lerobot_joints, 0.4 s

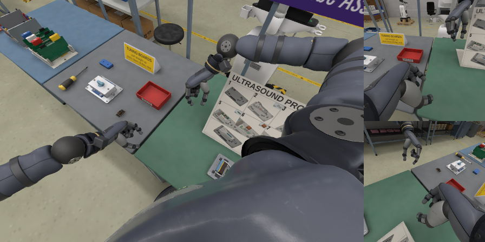R joints 63 73 -80 109 110 -58 -26, 395 -251 167, -38 10 -92, 52 85 -12, 14, tips 15 26 124, 15 67 126, 6 43 74, -10 40 66, -21 39 60. L joints 63 48 -98 120 48 -27 63, 381 12 123, -31 -47 -82, -83 55 -1, 25, tips 15 -19 125, 15 -74 125, 7 -44 74, -10 -40 66, -21 -39 60. Torso joints 833. Base. Head -28 61. Camera 108 -30 666, 42 -23 -88, -47 -88 0
{"right_j1.pos": 62.7, "right_j2.pos": 72.9, "right_j3.pos": -79.6, "right_j4.pos": 109.5, "right_j5.pos": 110.5, "right_j6.pos": -58.4, "right_j7.pos": -25.8, "right_grip.pos": 14, "right_thumb_x.pos": 15.0, "right_thumb_y.pos": 26.5, "right_thumb_z.pos": 124.2, "right_index_x.pos": 15.4, "right_index_y.pos": 67.4, "right_index_z.pos": 125.5, "right_middle_x.pos": 6.4, "right_middle_y.pos": 43.3, "right_middle_z.pos": 73.6, "right_ring_x.pos": -9.7, "right_ring_y.pos": 40.3, "right_ring_z.pos": 65.9, "right_little_x.pos": -21.3, "right_little_y.pos": 39.0, "right_little_z.pos": 59.5, "left_j1.pos": 62.5, "left_j2.pos": 48.2, "left_j3.pos": -98.0, "left_j4.pos": 119.9, "left_j5.pos": 48.0, "left_j6.pos": -27.1, "left_j7.pos": 62.7, "left_grip.pos": 26, "left_thumb_x.pos": 15.1, "left_thumb_y.pos": -19.3, "left_thumb_z.pos": 124.5, "left_index_x.pos": 15.0, "left_index_y.pos": -74.1, "left_index_z.pos": 125.1, "left_middle_x.pos": 6.5, "left_middle_y.pos": -43.7, "left_middle_z.pos": 74.1, "left_ring_x.pos": -9.8, "left_ring_y.pos": -40.4, "left_ring_z.pos": 66.2, "left_little_x.pos": -21.2, "left_little_y.pos": -39.2, "left_little_z.pos": 60.0, "t1.pos": 832.7, "forward.pos": 0.0, "left.pos": 0.0, "turn_left.pos": 0.0, "pan.pos": -28.1, "tilt.pos": 61.2}

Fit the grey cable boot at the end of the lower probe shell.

{"right_j1.pos": 65.9, "right_j2.pos": 68.8, "right_j3.pos": -78.8, "right_j4.pos": 86.2, "right_j5.pos": 117.0, "right_j6.pos": -76.9, "right_j7.pos": -52.9, "right_grip.pos": 16, "right_thumb_x.pos": 15.0, "right_thumb_y.pos": 25.6, "right_thumb_z.pos": 124.1, "right_index_x.pos": 15.4, "right_index_y.pos": 68.2, "right_index_z.pos": 125.4, "right_middle_x.pos": 5.7, "right_middle_y.pos": 43.4, "right_middle_z.pos": 74.2, "right_ring_x.pos": -10.7, "right_ring_y.pos": 40.1, "right_ring_z.pos": 65.8, "right_little_x.pos": -20.9, "right_little_y.pos": 38.7, "right_little_z.pos": 59.8, "left_j1.pos": 62.4, "left_j2.pos": 48.2, "left_j3.pos": -98.0, "left_j4.pos": 119.9, "left_j5.pos": 47.9, "left_j6.pos": -27.1, "left_j7.pos": 62.8, "left_grip.pos": 26, "left_thumb_x.pos": 15.1, "left_thumb_y.pos": -19.4, "left_thumb_z.pos": 124.5, "left_index_x.pos": 14.9, "left_index_y.pos": -74.2, "left_index_z.pos": 125.0, "left_middle_x.pos": 5.7, "left_middle_y.pos": -43.6, "left_middle_z.pos": 73.8, "left_ring_x.pos": -9.8, "left_ring_y.pos": -40.5, "left_ring_z.pos": 66.3, "left_little_x.pos": -21.0, "left_little_y.pos": -39.3, "left_little_z.pos": 60.0, "t1.pos": 833.4, "forward.pos": 0.0, "left.pos": 0.0, "turn_left.pos": 0.0, "pan.pos": -28.1, "tilt.pos": 61.2}
